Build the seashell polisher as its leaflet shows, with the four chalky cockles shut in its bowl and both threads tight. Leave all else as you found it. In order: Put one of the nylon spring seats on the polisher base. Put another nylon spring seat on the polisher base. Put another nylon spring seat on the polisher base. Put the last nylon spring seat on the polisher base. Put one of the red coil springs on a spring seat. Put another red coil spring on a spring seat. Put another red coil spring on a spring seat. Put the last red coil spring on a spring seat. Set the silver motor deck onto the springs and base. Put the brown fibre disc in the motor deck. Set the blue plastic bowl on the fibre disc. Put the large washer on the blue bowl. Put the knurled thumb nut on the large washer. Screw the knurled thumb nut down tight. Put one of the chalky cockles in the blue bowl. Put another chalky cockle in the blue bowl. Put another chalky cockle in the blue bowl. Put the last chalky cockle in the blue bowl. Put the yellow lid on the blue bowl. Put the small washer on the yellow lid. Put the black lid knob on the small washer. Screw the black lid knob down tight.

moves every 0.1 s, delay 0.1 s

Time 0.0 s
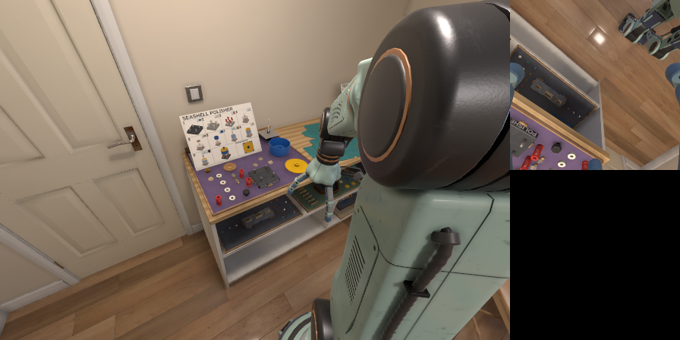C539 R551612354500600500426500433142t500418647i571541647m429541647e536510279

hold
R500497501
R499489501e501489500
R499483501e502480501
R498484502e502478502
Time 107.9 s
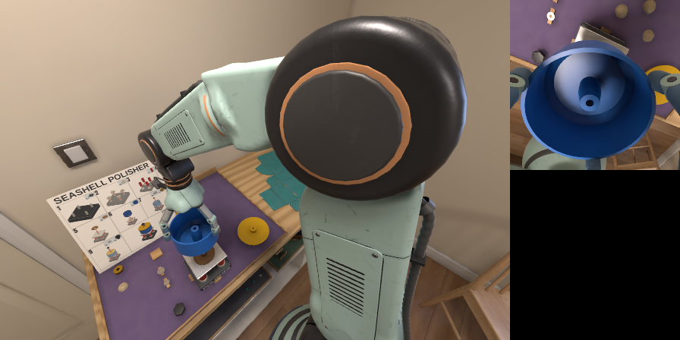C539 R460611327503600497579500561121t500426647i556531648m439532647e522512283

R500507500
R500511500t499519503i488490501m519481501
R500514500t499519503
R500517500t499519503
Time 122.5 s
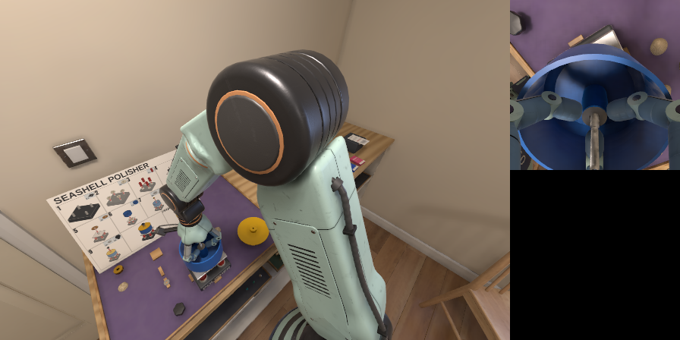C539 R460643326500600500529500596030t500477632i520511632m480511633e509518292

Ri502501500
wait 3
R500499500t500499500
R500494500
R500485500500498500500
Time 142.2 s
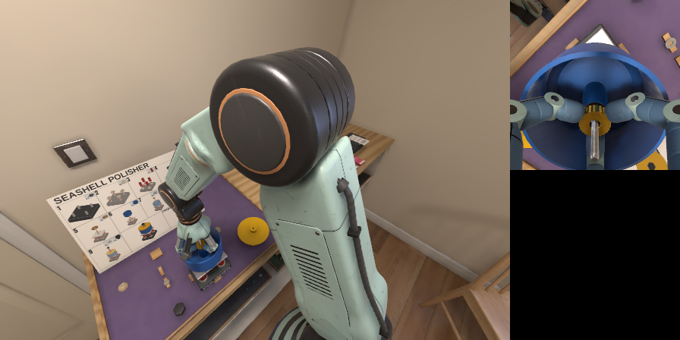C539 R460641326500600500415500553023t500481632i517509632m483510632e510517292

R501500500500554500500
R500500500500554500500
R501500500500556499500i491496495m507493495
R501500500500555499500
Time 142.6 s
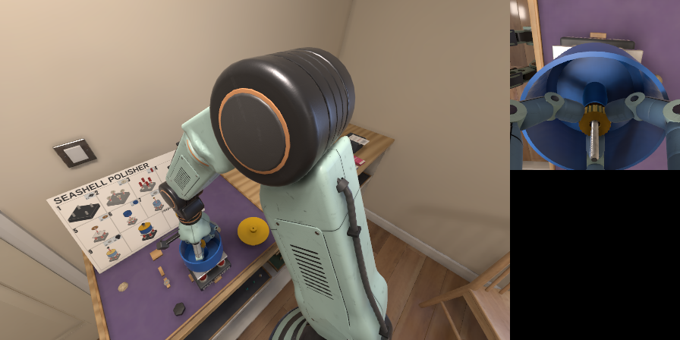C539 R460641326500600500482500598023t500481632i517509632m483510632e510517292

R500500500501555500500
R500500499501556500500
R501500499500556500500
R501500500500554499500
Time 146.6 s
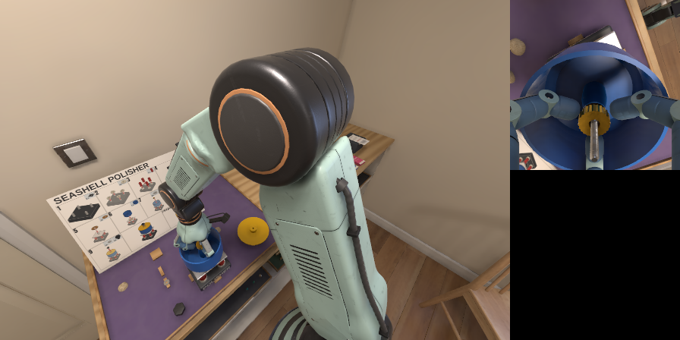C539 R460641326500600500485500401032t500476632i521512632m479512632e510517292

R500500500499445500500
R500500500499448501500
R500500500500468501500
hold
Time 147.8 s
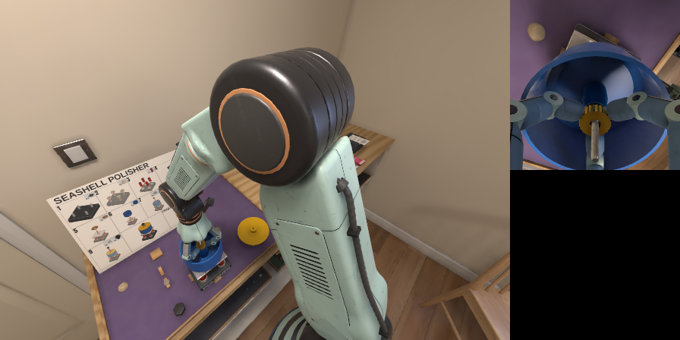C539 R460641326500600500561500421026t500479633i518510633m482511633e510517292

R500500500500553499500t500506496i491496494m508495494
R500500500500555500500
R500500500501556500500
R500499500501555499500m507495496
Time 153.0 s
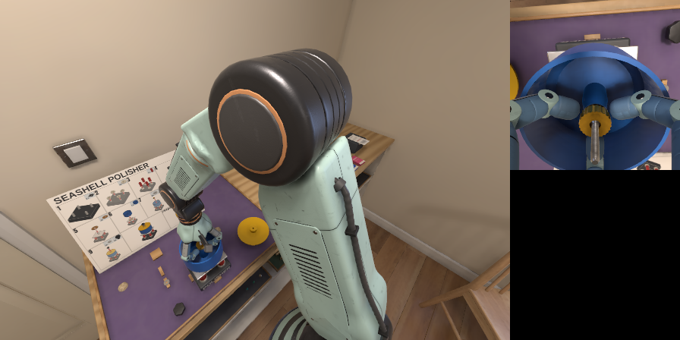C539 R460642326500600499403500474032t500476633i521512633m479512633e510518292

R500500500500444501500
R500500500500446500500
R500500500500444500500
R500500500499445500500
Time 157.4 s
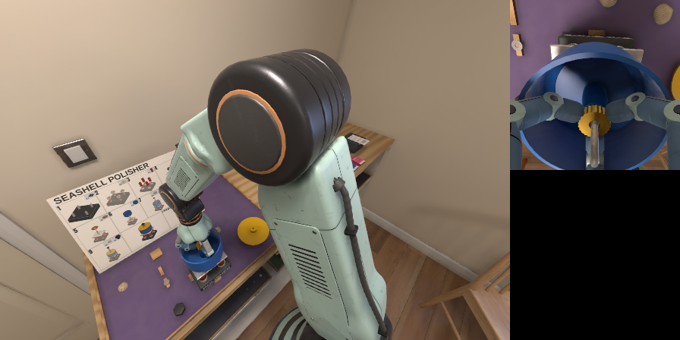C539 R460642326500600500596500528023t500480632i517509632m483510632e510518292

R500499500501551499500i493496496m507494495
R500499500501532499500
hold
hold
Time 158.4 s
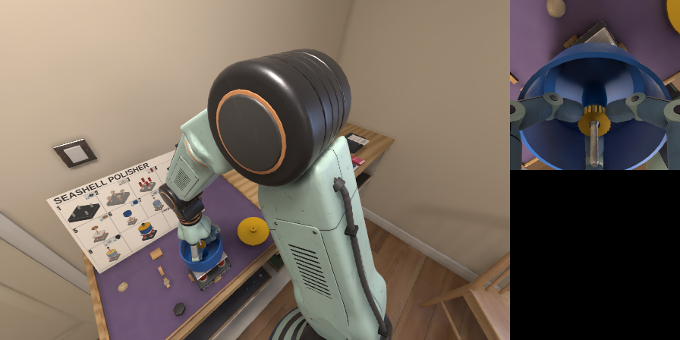C539 R460642326501600500592499462024t500479632i517510632m483509632e510518292

R500500500499455501500t500496500
R500500500499447500500t500497500
R500500500500445500500t500499500i501501500m498501500
R500500500500444500500i501501500
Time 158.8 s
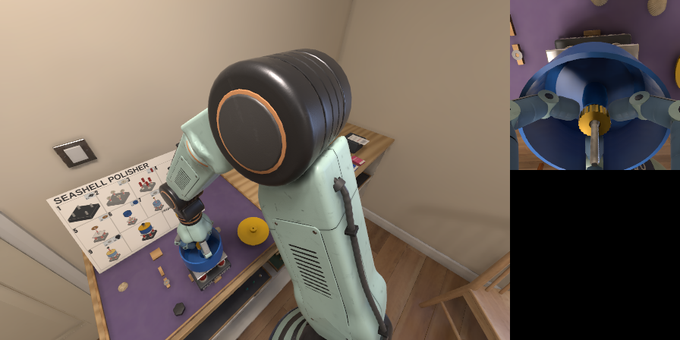C539 R460642326500600500599500516030t500476632i520511632m480511632e510518292

R500500500499445500500i501501500m499501500
R500500500499445501500
R500500500499444501500
R500500500500446500500
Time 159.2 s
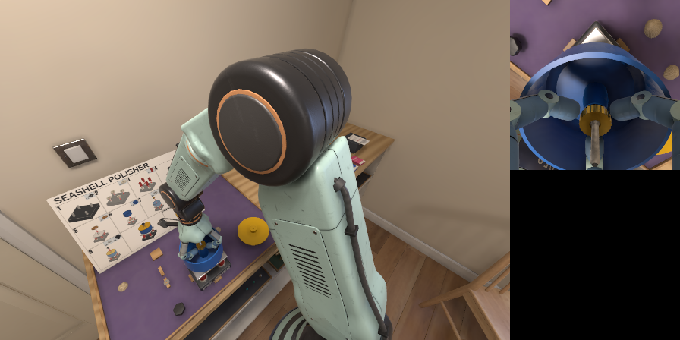C539 R460642326500600499544500590032t500476632i521512632m479512632e510518292

R500500500500445500500
R500500500499445501500
R500500500499444501500
R500500500500445500500
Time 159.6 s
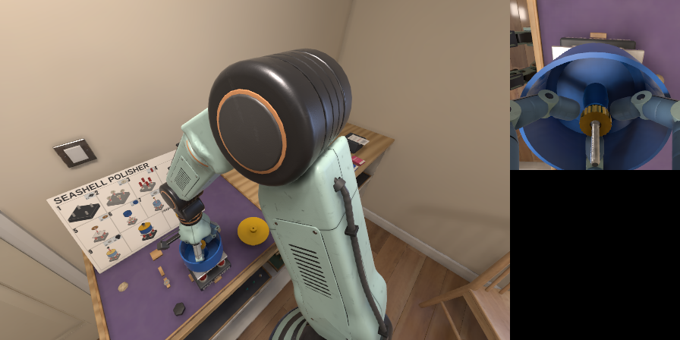C539 R460642326500600499463501593032t500476632i521512632m479512632e510518292

R500500500500446500500
R500500500500444500500
R500500500500444500500
R500500500499445500500
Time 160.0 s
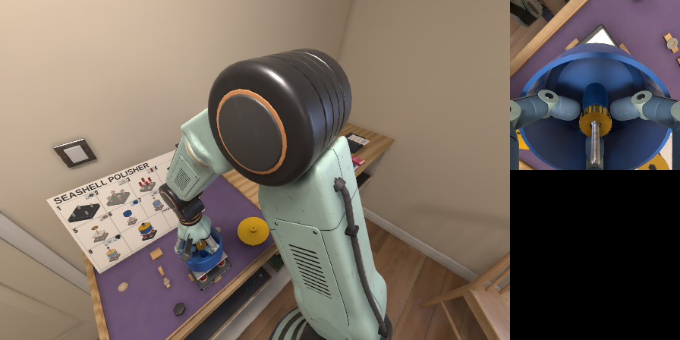C539 R460642326500600500410500544032t500476632i521512632m479512632e510518292

R500500500499445500500
R500500500499444501500
R500500500500445501500
R500500500500445500500
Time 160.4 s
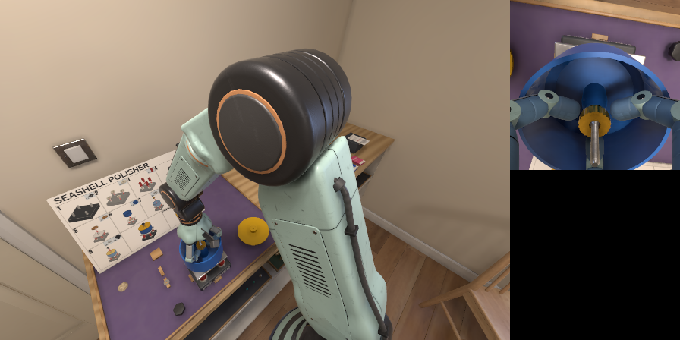C539 R460642326500600499412500453032t500476632i521512632m479512632e510518292

R500500500500446500500
R500500500500445500500
R500500500499444500500
R500500500499446501500
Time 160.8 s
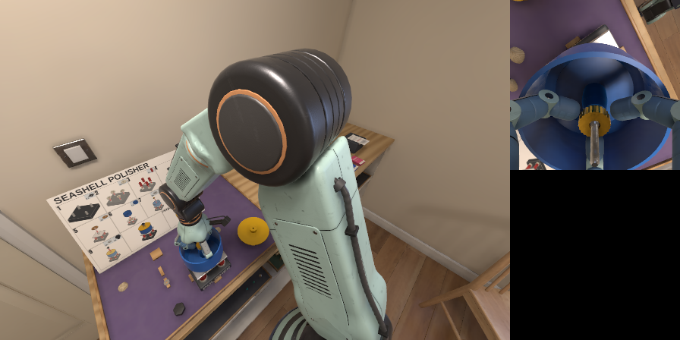C539 R460642326501600500476500403032t500476632i521512632m479512632e510518292

R500500500500445501500
R500499500500444500500
R500500500500448500500
R500500500500468500500
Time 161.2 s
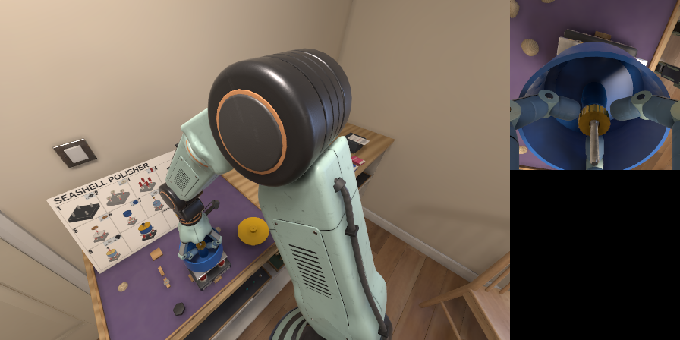C539 R460642326501600500555500417032t500476632i521512632m479512632e510518292

R500500500
hold
hold
Rt500505500i496498500m504498500
R500500500500502500500
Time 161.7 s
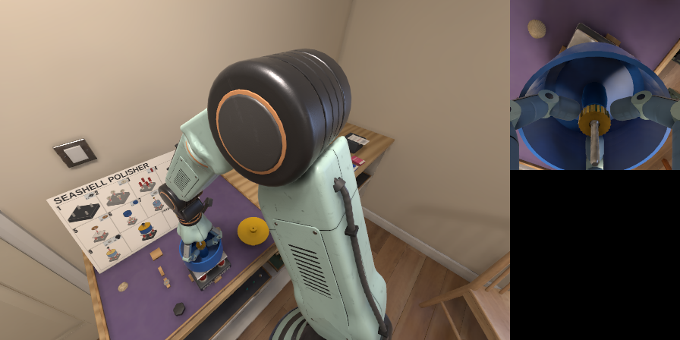C539 R460642326501600500569500428032t500476632i521512632m479512632e510518292

R500500500500503500500i496498500m504498500
R500500500500503500500t500498500i496497500m504498500
Rt500500499i498498498m503498498
R500500500500505500500t500507496i491494493m510494493
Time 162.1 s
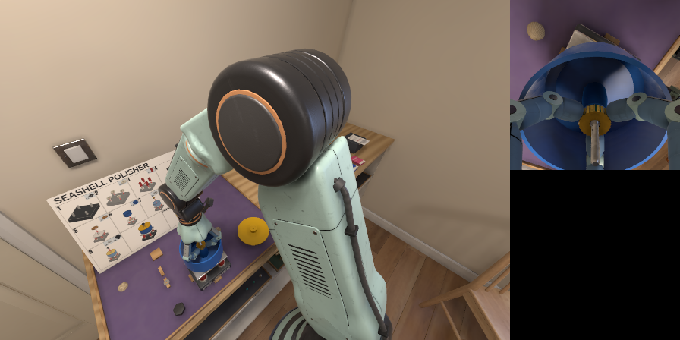C539 R460642326501600500567500426025t500478632i517510633m483510633e510518292

R500500500500521500500t500513493i484491488m516491487
R500500500500537500500t500514492i482490487m518490486
R500499500500544500500m517490487
R500499500500544500500t500512493i483491488
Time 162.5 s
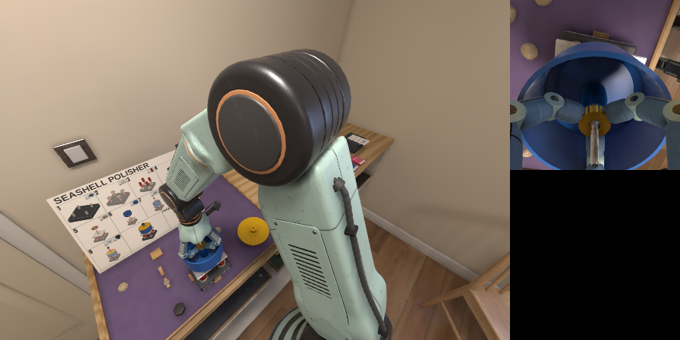C539 R460642326500600500541500409021t500481631i516509631m484509631e510518292

R500499500500545500500m516490488
R500499500500546500500
R500499500500545499500
R501499500500545499500
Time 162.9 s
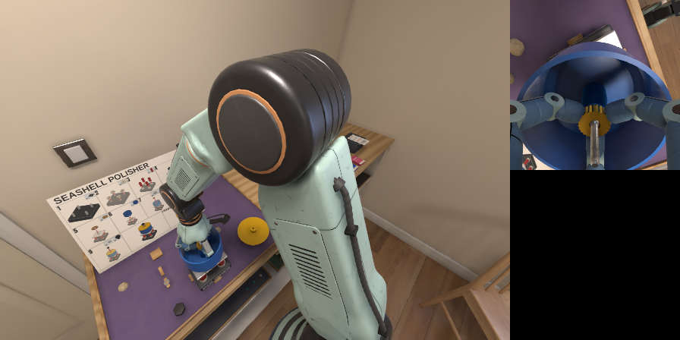C539 R460642326500600500474499403021t500481631i516509631m484509631e510518292

R501499500501545500500
R500499500501546500500
R500499500500546500500
R501499500500545500500
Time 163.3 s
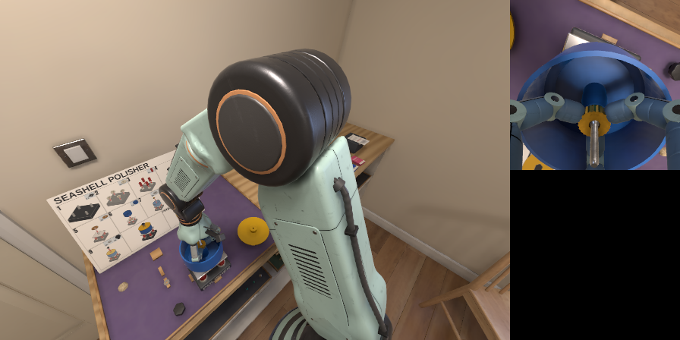C539 R460642326500600500414500449021t500481631i516509631m484509631e510518292

R501499500500544500500
R500499500500545500500
R500499500500545500500
R500499500500545500500
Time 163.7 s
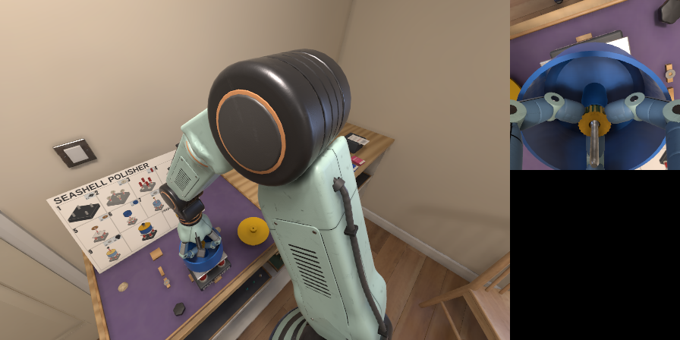C539 R460642326500600500401500514021t500481631i516509631m484509631e510518292

R501499500500546500500
R501499499500546499500t500512492i483492488
R500499499500545499500
R500499500501546500500
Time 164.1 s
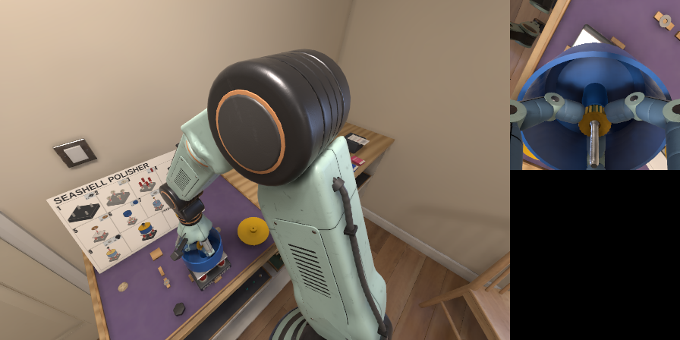C539 R460642326501600499432501574021t500481631i516509631m485510631e510518292

R500499500501546500500
R500499499500546500500
R500499499500546500500
R500499500500544500500i481494488m514487488
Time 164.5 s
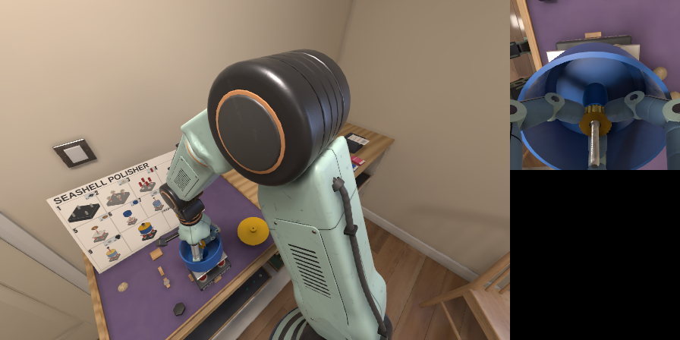C539 R460642326500600500486500599021t500481631i517508631m485511631e510518292

R500499500500533500500
R500499499500522499500i480498488m512484488
R501499499501516499500
R501499499501515500500i480501489m511481488
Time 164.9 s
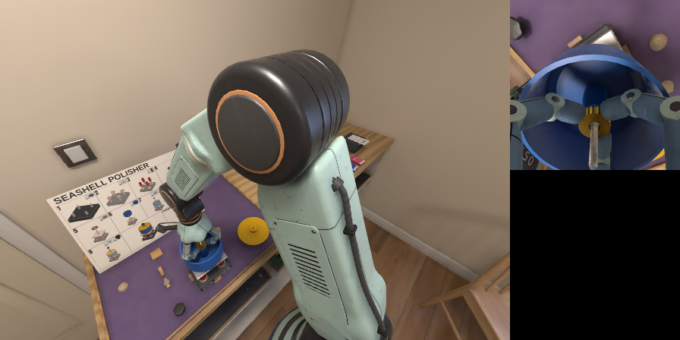C539 R460642326500600499535501594021t500481631i517504631m488515631e510518292

R500500499500496500500i479501489m510479488
hold
hold
hold
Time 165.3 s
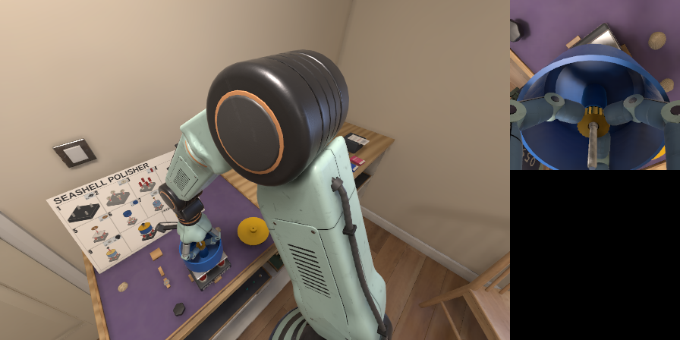C539 R460642326500600500537500593021t500481631i514509631m487514631e509518292

Rt500512492i484496490m510479487
R501500499500503500500
R502499498500509500500
R502499497500514500500
R502499497500517500500t500513491m510478487
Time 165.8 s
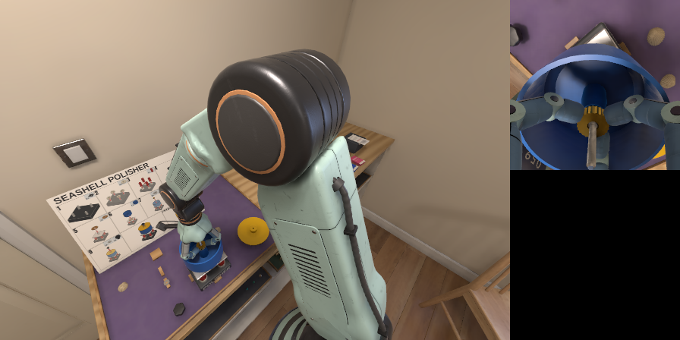C539 R460642326500600500545500589021t500480631i514509631m487514631e510518292

R501499498500518500500
R501500498500518500500
R500500499500516499500
R500499499500512499500i481497489
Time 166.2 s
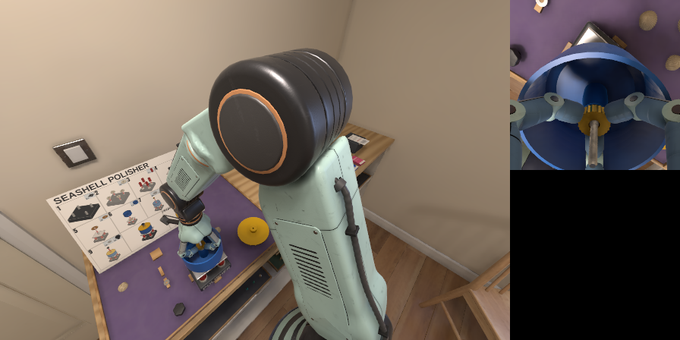C539 R460642326500600499566500575021t500481631i516509631m484509632e510518292

R500499498500508500500
R500500500500500500500
hold
hold
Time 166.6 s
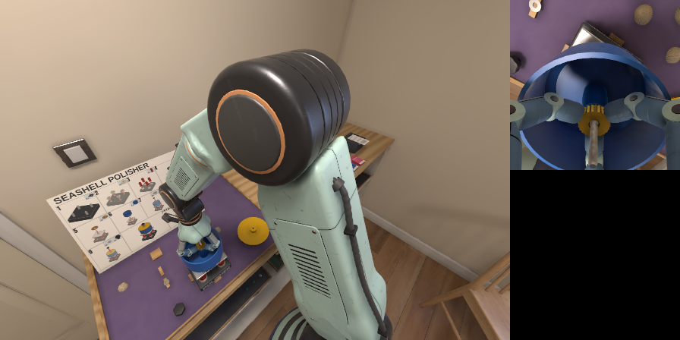C539 R460642326501600499569500572021t500480631i516508631m484509632e510518292

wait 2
R500500499500502500500
R500500499500505500500
R500500499500507500500i480498489m513484487
R500500499500509500500
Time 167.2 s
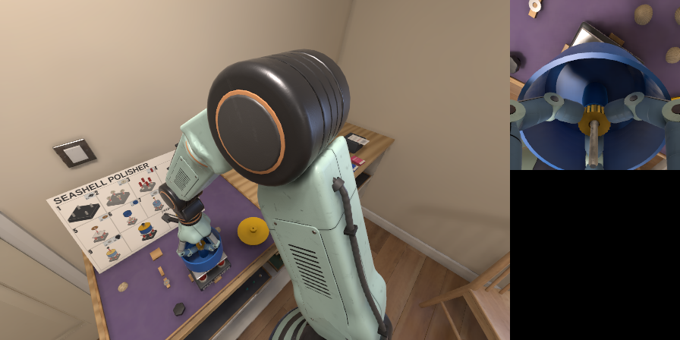C539 R460642326501600500570500571021t500481631i516509631m484509632e510518292

R500500500500509500500
R500500500500507500500
R500500499500506500500
R501500499500505500500
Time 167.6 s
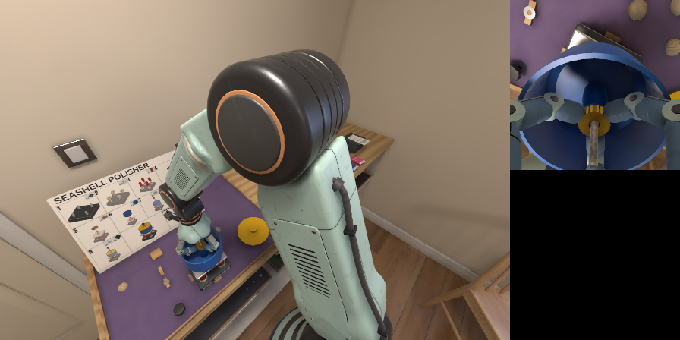C539 R460642326501600500577500563022t500480631i516508631m484510632e510518292

R501500499500504500500
R500500499500504500500
R500500499500504500500i480500489
R500500499500506500500
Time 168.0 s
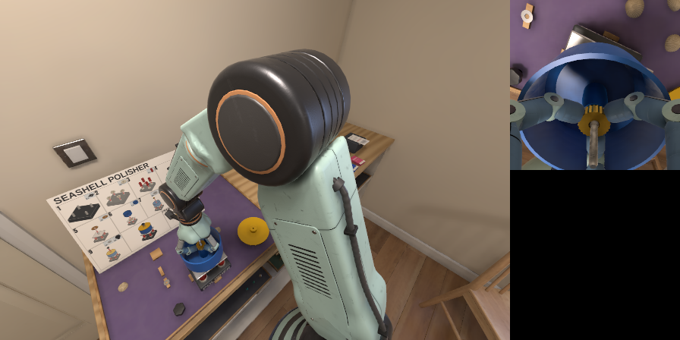C539 R460642326501600500580500560022t500481631i516508631m484510632e510518292

R500500499500508500500
R500499500500506500500i485492490
Rt500512492i485490489m515491489
hold
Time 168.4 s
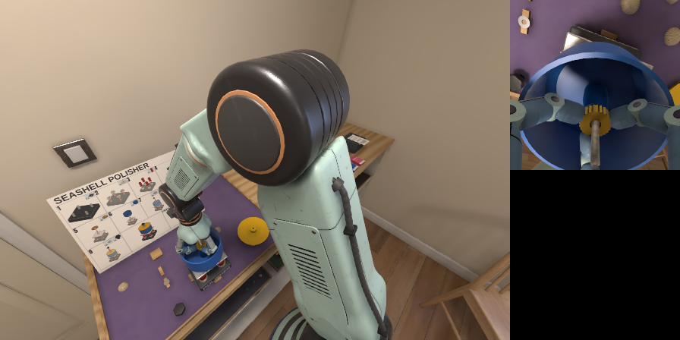C539 R460642326501600499584500554022t500481630i513515631m482504631e510518292

hold
Ri485490489m516492489
hold
hold
R500498500i485489489m516493489
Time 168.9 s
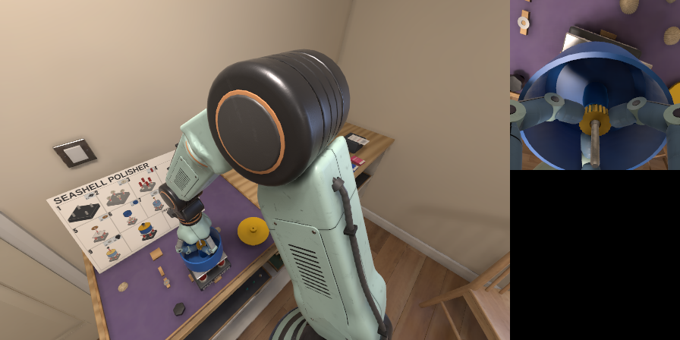C539 R460642326501600500585500553021t500481631i514513631m482505631e510518292

hold
hold
Rt500507496i492494495m509496495
Rt500500499i499500500m500499500
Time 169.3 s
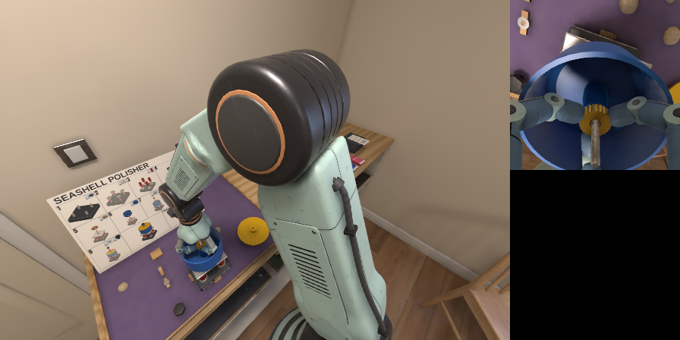C539 R460642326501600500585500553021t500481631i514513631m483505631e510518292

Rt500498500i501501500m498501500
Rt500496500i502502500m496501500
Rt500493500i506502499m494505499
Rt500493501i508501500m494507500
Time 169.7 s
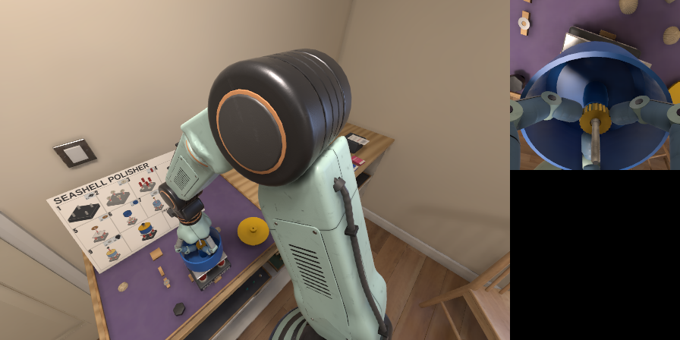C539 R460642326501600500585500553027t500478631i516515632m480506632e510518292

Rt500496501i507500500m497506501
Ri504499501
hold
hold
Ri500499500
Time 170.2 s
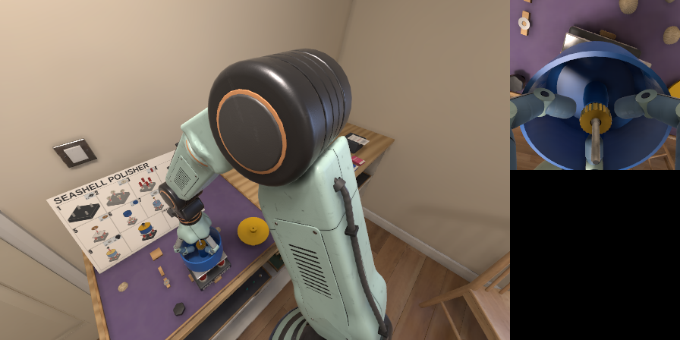C539 R460642326501600499585500552040t500472632i524515633m476513633e510518292

R500499500
R500494500m500501500
R500487500
R501480504
R501472510
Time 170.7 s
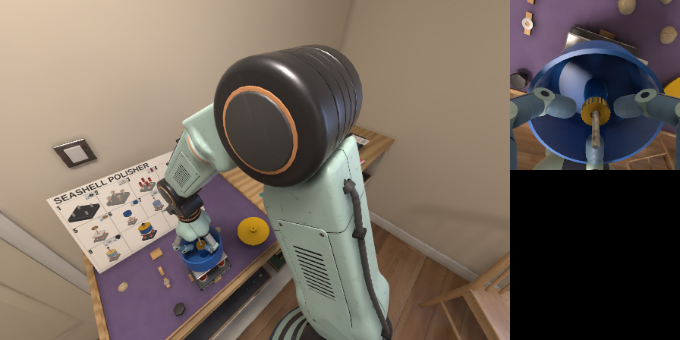C539 R460638326501600499585500552039t500472632i524514633m476514633e511517291

R502474522
R503484536
R504501546
R505519550
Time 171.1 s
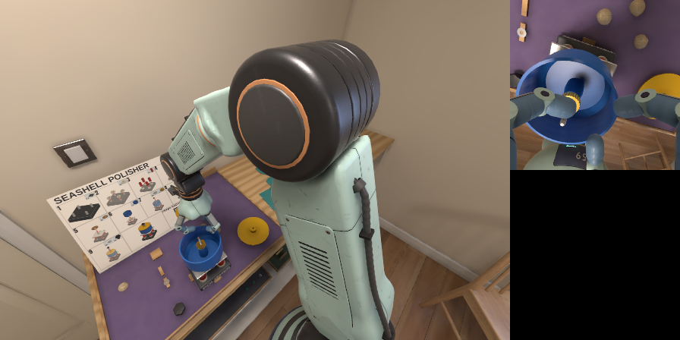C539 R461629338500600499585500552040t500472632i524514633m476514633e514516292

R505534549501499500500
R504546541
R503554530501500501500
R501557520
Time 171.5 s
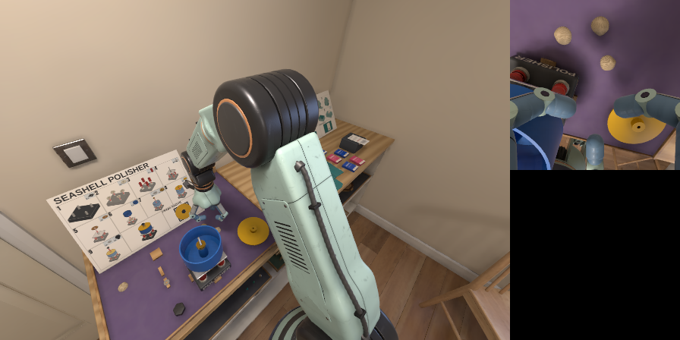C539 R462642356501600499585500553040t500472632i524514633m476514633e506525306

R501551511
R501538504
R501523501
R500509500
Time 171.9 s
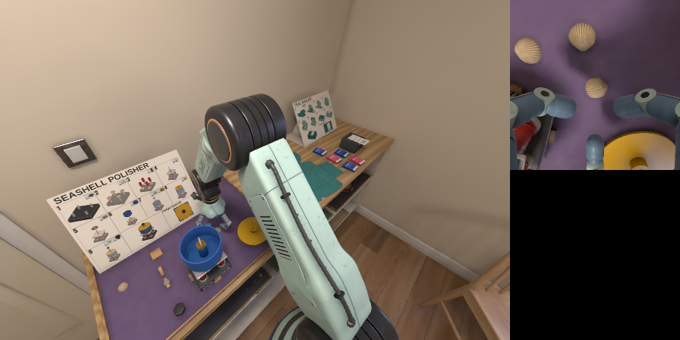C539 R463664362500600499585500553040t500472632i524514633m476514633e499536318

hold
hold
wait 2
R500501500
hold
